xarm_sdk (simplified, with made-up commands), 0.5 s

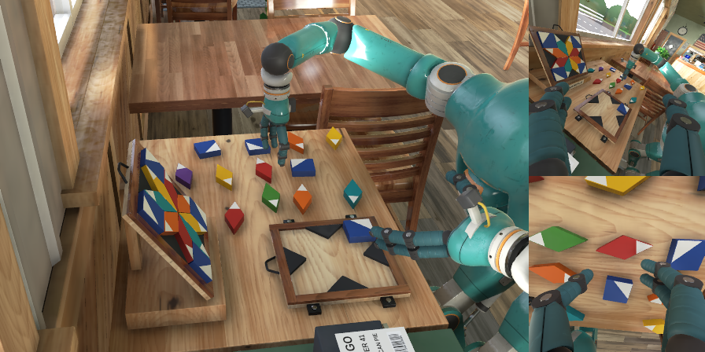R 497 -326 67, 0 1 -100, -1 -100 -1, 67, tips 0 -42 146, 12 41 147, -12 41 147. L 490 251 298, 20 -96 -21, -90 -26 35, 126, tips 0 75 145, 12 -74 147, -12 -74 147. Base. Camera 925 829 801, -27 -79 -55, -95 32 1
right.set_servo_cartesian([497.3, -325.7, 67.4, -179.4, 0.0, -0.7])
right.set_gripper_position(449)
right.move_thumb(0.0, -42.4, 145.5)
right.move_index(11.5, 41.3, 146.7)
right.move_middle(-11.5, 41.3, 146.7)
left.set_servo_cartesian([489.7, 251.1, 298.0, 121.3, -66.1, -17.5])
left.set_gripper_position(850)
left.move_thumb(0.0, 75.1, 145.4)
left.move_index(11.5, -74.1, 146.5)
left.move_middle(-11.5, -74.1, 146.5)
base.move(0.0, 0.0, 0.0)

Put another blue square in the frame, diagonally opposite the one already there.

right.set_servo_cartesian([501.4, -444.7, 55.9, -179.5, -0.1, -4.2])
right.set_gripper_position(453)
right.move_thumb(0.0, -41.8, 145.5)
right.move_index(11.5, 41.5, 146.7)
right.move_middle(-11.5, 41.5, 146.7)
left.set_servo_cartesian([489.9, 251.1, 297.7, 121.3, -66.0, -17.5])
base.move(0.0, 0.1, 0.0)
